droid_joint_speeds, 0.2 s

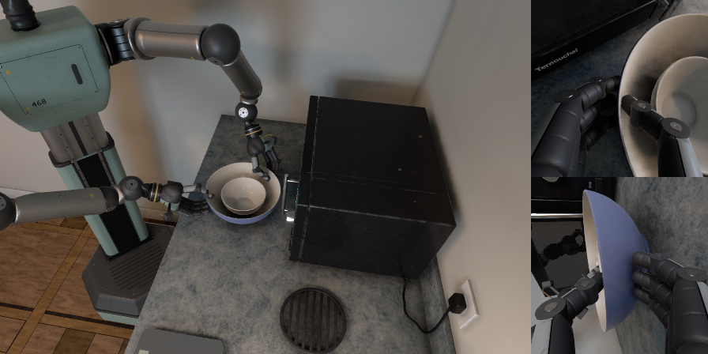R joints 67 6 -125 97 30 -36 -115, 453 252 83, 49 81 -33, -9 -33 -94, 28, tips 0 -23 145, 23 22 146, 0 22 146, -23 22 146. L joints 107 21 135 113 68 -33 -129, 475 487 80, 66 -4 -75, 8 -99 13, 3, tips 0 10 144, 23 -5 146, 0 -11 147, -23 0 143. Torso joints 871. Camera 1134 -33 964, -55 42 -73, 59 81 2

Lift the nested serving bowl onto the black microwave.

[0.00, 0.00, 0.00, 0.00, 0.00, 0.00, 0.00, 0.84, 0.000, 0.015, 0.000, 0.000, -0.014, 0.000, 0.000, -0.014, 0.000, 0.000, -0.014, 0.000, 0.00, 0.00, 0.00, 0.00, 0.00, 0.00, 0.00, 1.00, 0.000, 0.000, 0.000, 0.000, 0.000, 0.000, 0.000, 0.000, 0.000, 0.000, 0.000, 0.000, 0.000]
